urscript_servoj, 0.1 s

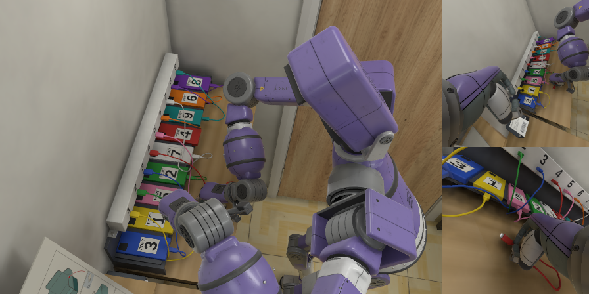R joints 95 14 -121 114 27 -94 136, 401 -9 864, 13 1 -99, 94 -31 12, 0, tips 17 37 106, 19 51 108, 7 44 66, -10 42 59. L joints 139 74 -85 115 113 -80 2, 391 234 1265, 0 0 -100, -71 70 0, 5, tips 17 -32 106, 18 -62 108, 6 -43 74, -10 -41 66. Torso joints 490. Base. Camera 256 595 2078, 10 -57 -82, -98 -17 0
servoj([1.6525, 0.2426, -2.1171, 1.9983, 0.4722, -1.6398, 2.3716]) # right
rq_move(255) # right
set_thumb([0.017, 0.037, 0.106]) # right
set_index([0.019, 0.051, 0.108]) # right
set_middle([0.007, 0.044, 0.066]) # right
set_ring([-0.010, 0.042, 0.059]) # right
servoj([2.4229, 1.2954, -1.4896, 2.0129, 1.9669, -1.3903, 0.0421]) # left
rq_move(242) # left
set_thumb([0.017, -0.032, 0.106]) # left
set_index([0.018, -0.062, 0.108]) # left
set_middle([0.006, -0.043, 0.074]) # left
set_ring([-0.010, -0.041, 0.066]) # left
set_torso([0.490])
set_base([0.000, 0.000, 0.0000])

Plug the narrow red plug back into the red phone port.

servoj([1.6773, 0.2709, -2.0868, 2.0527, 0.5181, -1.6668, 2.3778]) # right
rq_move(254) # right
set_thumb([0.018, 0.041, 0.105]) # right
set_index([0.020, 0.047, 0.106]) # right
set_middle([0.006, 0.044, 0.066]) # right
set_ring([-0.010, 0.042, 0.058]) # right
set_thumb([0.018, -0.032, 0.107]) # left
set_index([0.017, -0.061, 0.107]) # left
set_base([0.000, 0.000, 0.0003])
